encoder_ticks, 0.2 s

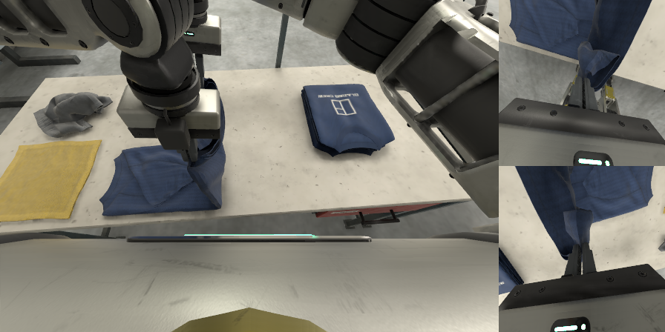R joints 91 -8 -80 58 90 -92 -118, 470 123 1084, -2 14 -99, -8 99 14, 5. L joints 96 32 -84 134 103 -101 108, 266 108 1082, -2 14 -99, 9 -99 -14, 2. Torso joints 484. Base. Head 0 62. Camera 104 0 1338, 47 0 -88, 0 -100 0
3083,1953,1140,2713,3068,1001,705,5,3141,2416,1097,3571,3222,901,3273,2,484,0,0,2048,2047,2754

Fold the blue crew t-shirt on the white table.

3081,1968,1142,2728,3067,1000,716,6,3141,2406,1096,3562,3219,900,3265,0,484,0,0,2057,2047,2754
